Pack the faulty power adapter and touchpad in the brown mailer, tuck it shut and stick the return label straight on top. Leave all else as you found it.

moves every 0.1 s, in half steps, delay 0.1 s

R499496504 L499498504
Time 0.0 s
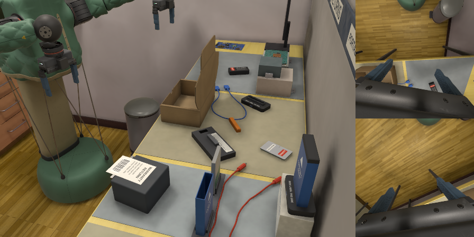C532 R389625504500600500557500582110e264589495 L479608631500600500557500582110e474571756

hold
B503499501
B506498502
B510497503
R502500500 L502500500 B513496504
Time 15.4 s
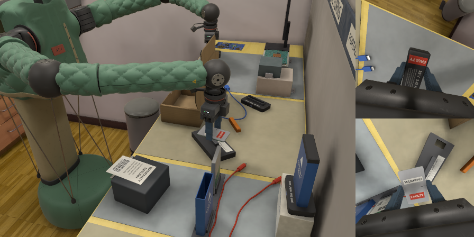C532 R523653464499600500549500587057e394596466 L535653642500600501517500598046e474592754

hold
hold
hold
hold
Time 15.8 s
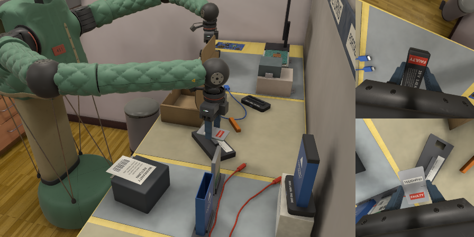C532 R521651464500600500549500587057e393595465 L534651643500600500518500598046e474592755

R491496504 L495496485
R477490508 L486494468500502500500
R460482517500498498500 L475490441500504500500
R448480526500496500500 L467490418500504500500
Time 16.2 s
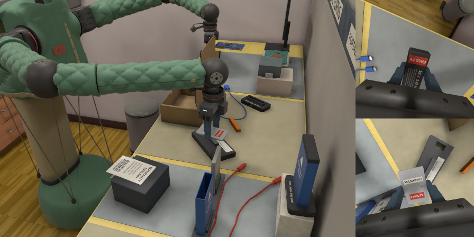C532 R519651465500600500549500587057e389594462 L533652638500600500518500598046e477591751

R435476534502494500500e466494478 L464490399500506500500e543488413
R428476543502494500500 L462490389500506498500e544486405
R424474554502492500500 L461488385500506498500e544486395
R425478560500492502500 L461490385500506500500e542492393
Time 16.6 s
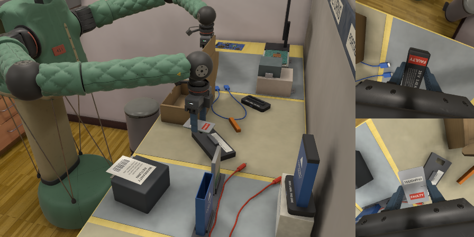C532 R506647473501600500546500589057e378591455 L526650618500600501522499598046e484588735

R435482566500492502500 L462490387498506500500e538494392
R444488573502490500500 L462490389498506500500e533496390
R452494582502490500500 L462492391498506500500e529498389
R459496587500492500500 L462492387500506500500e526500386
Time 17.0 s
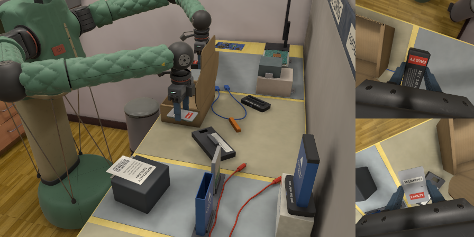C532 R492644488501600500539500592057e370590451 L518649591500600500527500596046e490585715

R467500591500492502500 L462494387500506500500e522502384
R473502590500492502500 L462496389500506500500e518502383
R480504581502494500500 L466500398498506500500e513506390
R484502568502496500500 L468500410498506498500
